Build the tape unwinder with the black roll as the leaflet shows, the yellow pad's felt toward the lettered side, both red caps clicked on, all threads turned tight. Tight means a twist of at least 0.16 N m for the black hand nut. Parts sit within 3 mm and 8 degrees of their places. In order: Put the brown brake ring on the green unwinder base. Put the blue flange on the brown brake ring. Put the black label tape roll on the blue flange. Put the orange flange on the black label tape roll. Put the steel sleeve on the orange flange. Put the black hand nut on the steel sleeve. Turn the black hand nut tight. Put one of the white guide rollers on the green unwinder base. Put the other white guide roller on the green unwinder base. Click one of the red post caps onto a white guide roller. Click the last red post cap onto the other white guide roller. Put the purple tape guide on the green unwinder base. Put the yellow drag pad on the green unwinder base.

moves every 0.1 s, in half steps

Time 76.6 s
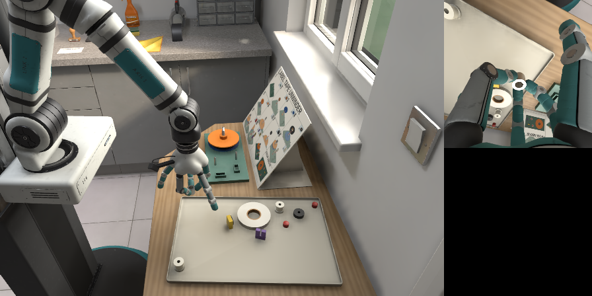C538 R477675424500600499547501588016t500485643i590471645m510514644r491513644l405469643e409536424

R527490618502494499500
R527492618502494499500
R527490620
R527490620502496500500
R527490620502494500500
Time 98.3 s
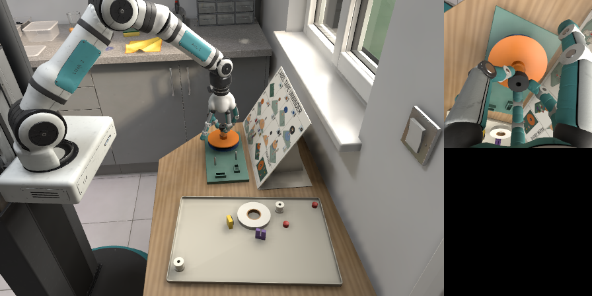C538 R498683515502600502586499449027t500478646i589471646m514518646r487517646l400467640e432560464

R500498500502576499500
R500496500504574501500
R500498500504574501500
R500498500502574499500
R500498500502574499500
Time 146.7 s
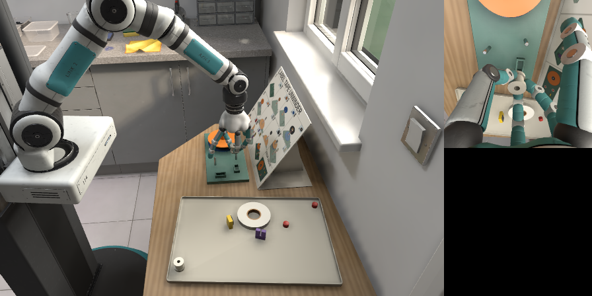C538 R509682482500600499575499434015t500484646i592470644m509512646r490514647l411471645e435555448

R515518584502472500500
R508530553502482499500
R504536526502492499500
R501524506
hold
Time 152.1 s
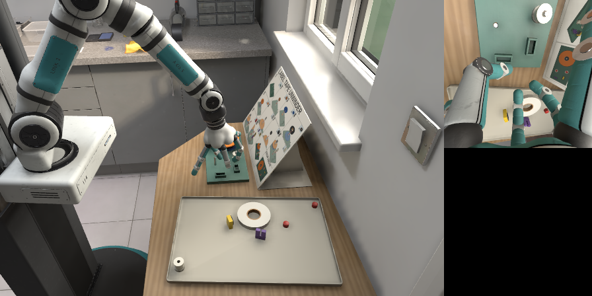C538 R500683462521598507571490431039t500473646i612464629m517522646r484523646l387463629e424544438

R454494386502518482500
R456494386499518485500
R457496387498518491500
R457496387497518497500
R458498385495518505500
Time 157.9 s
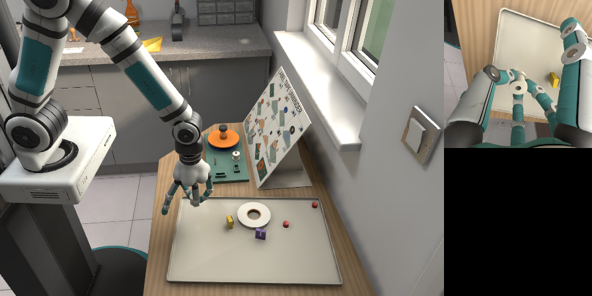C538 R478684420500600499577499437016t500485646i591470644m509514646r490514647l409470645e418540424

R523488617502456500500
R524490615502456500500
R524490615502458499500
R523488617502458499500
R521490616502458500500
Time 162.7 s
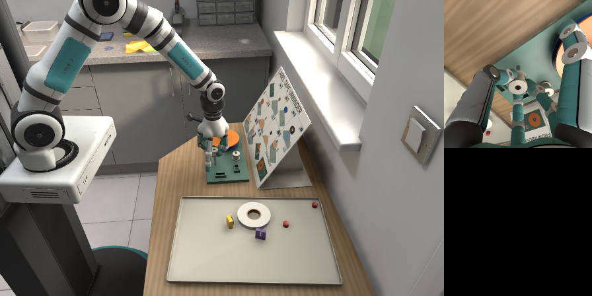C538 R490690483500600500599500511015t500484646i589471645m510513646r491513646l411471645e430551451

R500502498
R498508500
R498510500
R498510500
R499508498
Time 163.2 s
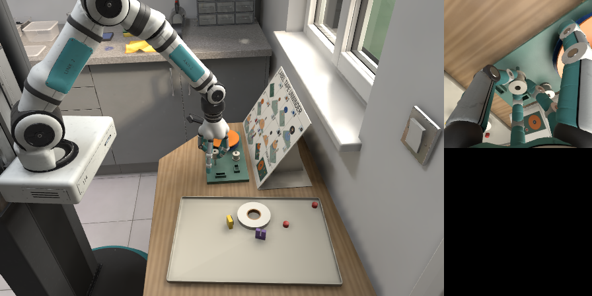C538 R491692483500600500599500511015t500485646i589471645m509513646r490513646l411471645e431553451

R497510497t500519488m493486492
R499510498
R498510500
R498510500
R498510500
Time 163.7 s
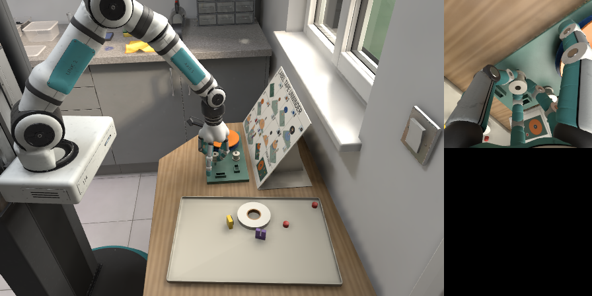C538 R491695483500600500599500511016t500485646i589471645m509513646r490513646l411471645e433554452

R499510498
R499508498
R499508498
R498510500
R498510500
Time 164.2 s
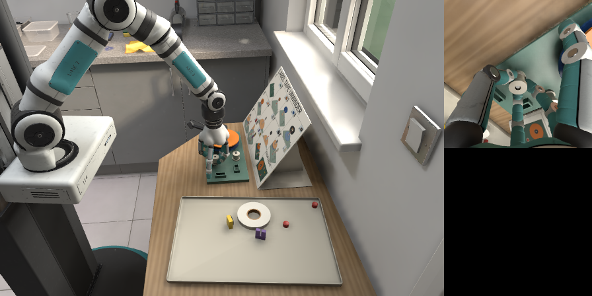C538 R491698483500600500599500511016t500485646i589471645m509513646r490513646l411471645e434556453

R498510500
R499508498
R499506498
hold
hold
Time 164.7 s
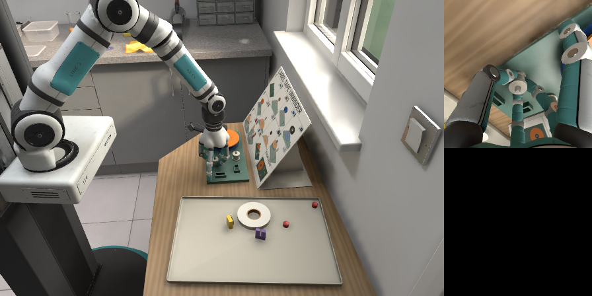C538 R491700483500600500599500511015t500485646i589471645m509513646r490513646l411471645e436557454

Rt500514492m495489494r508489493
Rt500505497m498496498r503496498
Rt500499500m500501500r499500500
Rm500501500r499500500
Rm500501500r499501500
Rt500500499m501501500
Rt500498499m502502499r498502499
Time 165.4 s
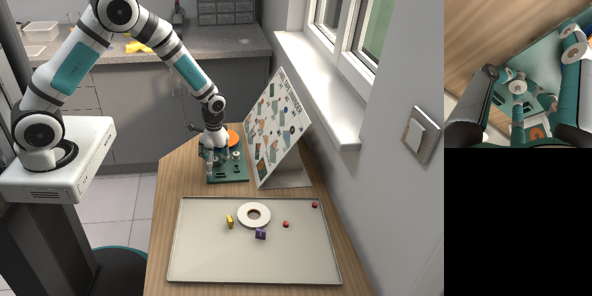C538 R491700483500600500599500511020t500482647i589471645m510515647r489514647l411471645e436557454

Rt500493499i508497496m505506499r496506499l492497496
Rt500491500i515495491m505506500r496507500l487496492
R498498500t500494501i516495490r497505501l484494489
R498494500i514496490l485495489
R499474498i510497493
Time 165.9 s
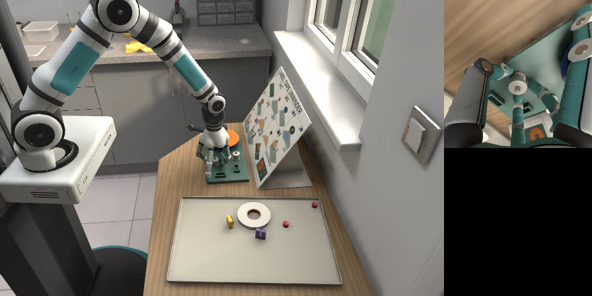C538 R491700483500600500599500511035t500474647i605466636m515521646r485521647l396466636e435557454

R501452494500500498500i507498494l493498495
R516432475504500491500i504499496l496499496
R532428452506498483500i502499498
R552442428511498472500
R564462413511498462500l496499496
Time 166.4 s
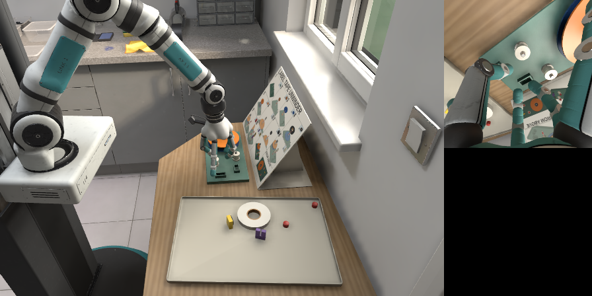C538 R498685475512599505598487512036t500474647i612463629m515521646r485521647l391465633e427548444

R571478402508500459500l496499496
R573486402504500460500
R575492403499500471500
R575496401494500484500
R578498399490500500500
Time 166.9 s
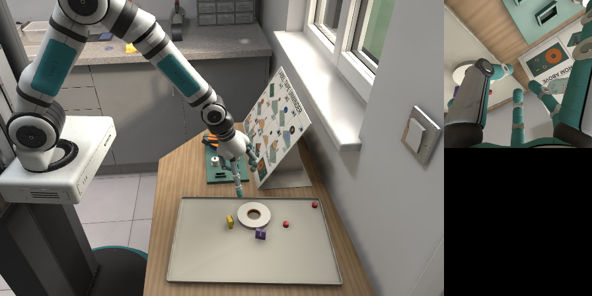C538 R519682449539592507591460512036t500474647i612463629m515521646r485521647l391465633e429547433

R577500401489500512500
R574502409490500524500
R568504416492500531500
R564506423494500534500
R558512430496500532500
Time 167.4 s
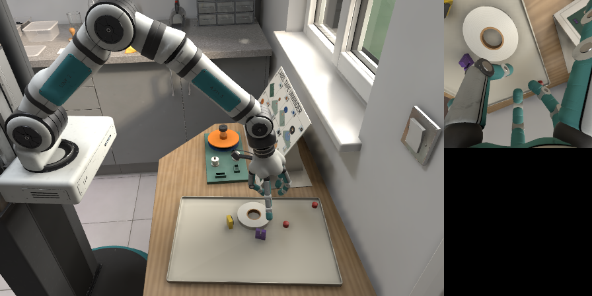C538 R537683426518598501597482515036t500474647i612463629m515521646r485521647l391465633e445559425

R550522438497500528500
R542532446499500522500
R527540463501498515500
R513542481
R503526495
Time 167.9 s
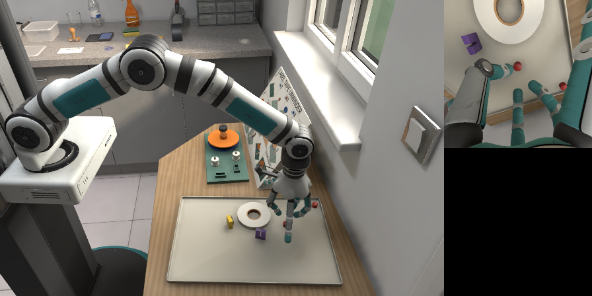C538 R547692414500600500599500516036t500474647i612463629m515521646r485521647l391465633e458578419

hold
R498498500
hold
R499502498t500502500m499499501r501498500
R499522498t500501499m500500501r501499499
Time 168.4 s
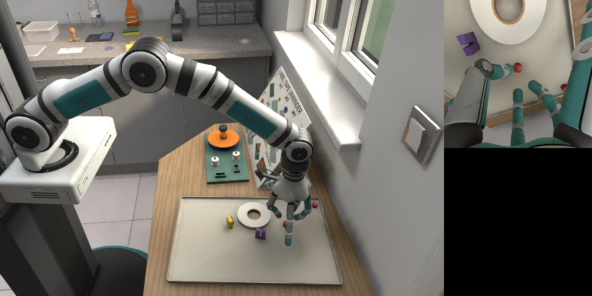C538 R547694414500600500599500516035t500474647i612463629m515521647r485521647l391465633e459579419

R496544499t500506497i499501501m497496498r504495497l497499497
R496550499t500502500i501500500m499498500r501499500l496498496
R498540500t500502499m498497498r501498499l497499497
R498524500t500507497i496501504m495493497r504495498l499499499
Rt500500501i499500500m500500501r500500501l497499497
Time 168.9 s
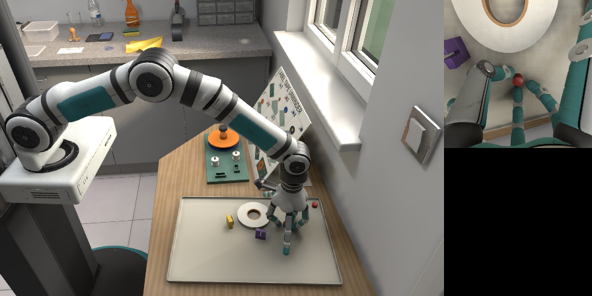C538 R547704414500600500599500516026t500479645i612464630m513517645r487517645l391465632e462585419

Rt500501500m499499500r501499500l497499497
Rt500505498i499500500m497496498r503496498l500501500
Rt500499501i504499497m500500501r500500501l497499497
Rt500501502m499498501r501499501
Rr500500502
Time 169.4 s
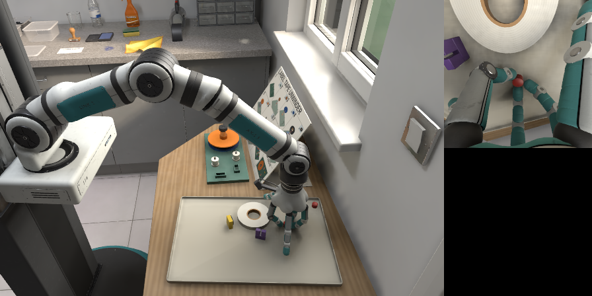C538 R547705414500600500599500516021t500481646i609465633m511515646r489515646l391465633e462585419

Rt500503501m498497501r502497501
Rt500505500m497497500
Rt500505500m497496500r503496500
Rt500503500m497496500r503496500
Rt500503498m498497498r502497498
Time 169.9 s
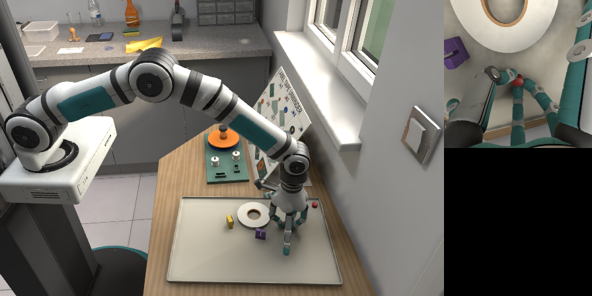C538 R547704414500600500599500516015t500485647i611464631m509513648r491513648l390464632e462585419

Rt500509494i499500501m495493495r505493495l501500500
Rt500515490i496501504m492489491r508489491l503501503
R499494498t500516490i493502506r508489491l506502505
R496474499i493502506m492489492r508489492l505502504
R495450503i494502505l505502504
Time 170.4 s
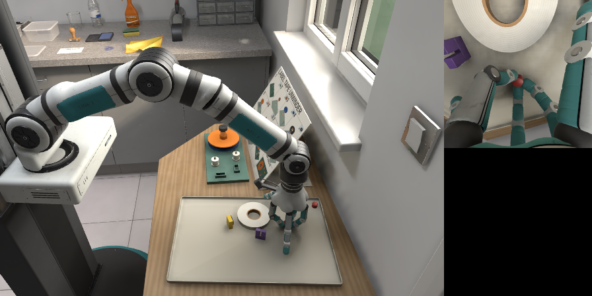C538 R547704414500600500599500516012t500486646i607465635m509511646r492512646l395466636e461584419

R482430524500492500500i495502504l505502504
R465426549500484500500l505501503
R449440576500476500500l502501502
R439462592500470502500
R436476602500468502500i499500501l502501501
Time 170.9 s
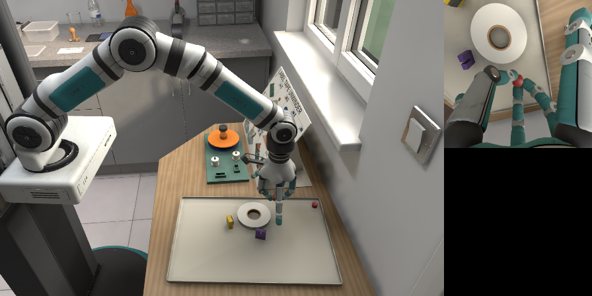C538 R537688429501600500595500532012t500486646i601467640m509511646r492512646l400468640e452568426

R437482606500468500500
R441484609500468500500
R445484610501468502500l503501502
R450484611501466502500l504501502
R454484614502466500500
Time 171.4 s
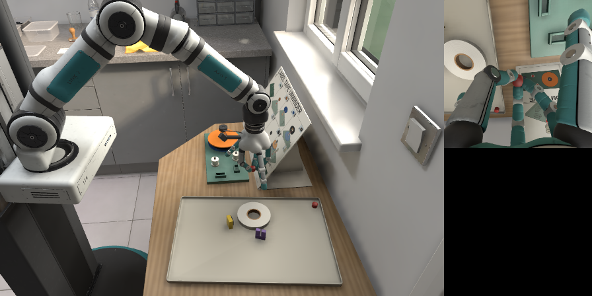C538 R522684458500600499581500559012t500486646i600468640m509511646r492512646l405469643e443559439

R453486616502468500500
R456490613500468500500l502500501
R460504606500470500500
R466518590502474500500
R478532558502482500500
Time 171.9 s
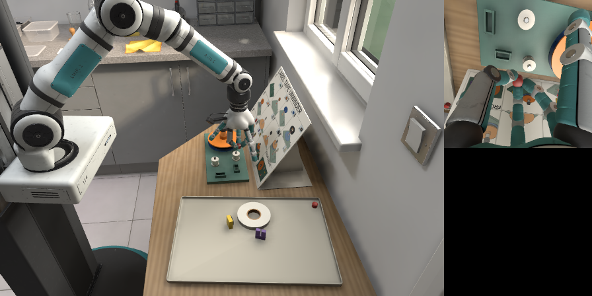C538 R511684488500600499562500579012t500486646i600468640m509511646r492512646l408470644e438559452

R487538528
R494526507502498500500
hold
hold
hold
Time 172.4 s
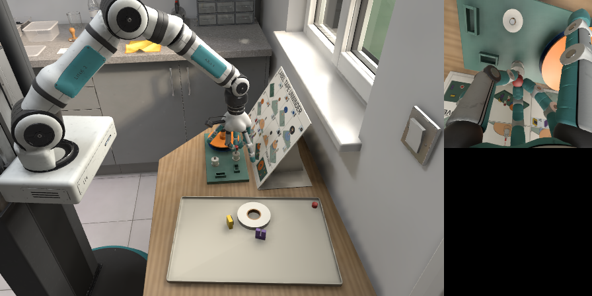C538 R510689491500600500559500581012t500486646i600468640m509511646r492512646l408470644e440562455

hold
R499498498
R499500498
R499504498
R499506498
R499508498
R499510498
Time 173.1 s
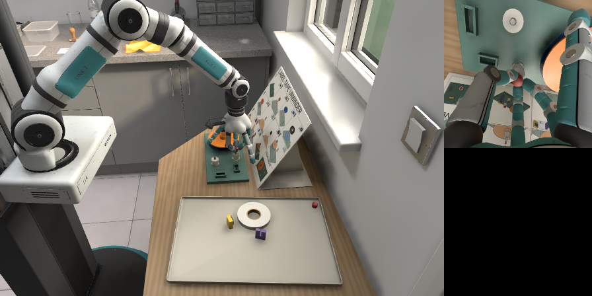C538 R510691491500600500559500581012t500486646i600468640m509511646r492512646l408470644e440563455

R499510498
R499508498
R498504500
hold
hold
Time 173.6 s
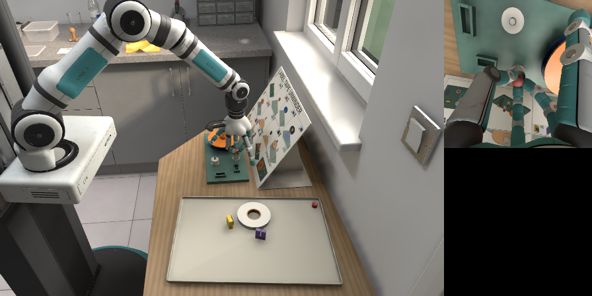C538 R510693491500600500559500581012t500486646i600468640m508511646r492512646l408470644e441564456

hold
R499502498t500521486m488485488r510484489
R499504498t500523484m487483486r511483487
R499506498
R498508500r512483487
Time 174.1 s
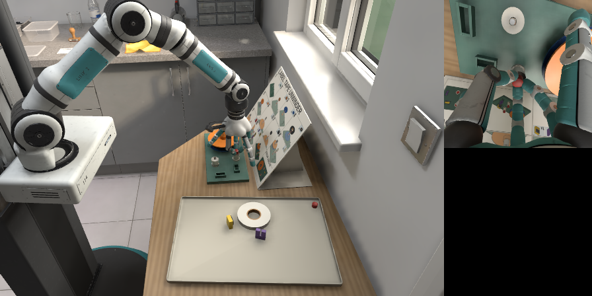C538 R510694491500600500559500581011t500487645i600468640m508511645r491511646l408470644e442564456

R498510500
R498510500
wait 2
R499500498
R499492498
hold
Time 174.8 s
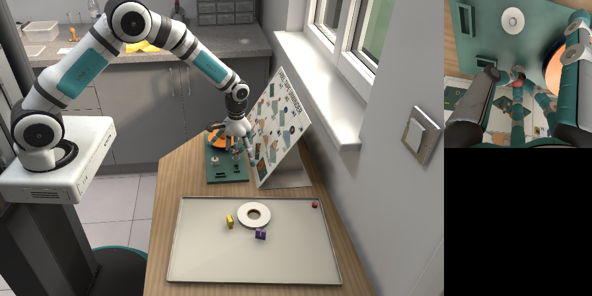C538 R510694491500600500559500581011t500487645i600468640m508511645r491511646l408470644e442564456

R498494500
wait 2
Rt500512493m494491494r507491494
Rt500500499m500499500r500499500
Rt500499500m500501500r500501500
Rm500501500r500501500
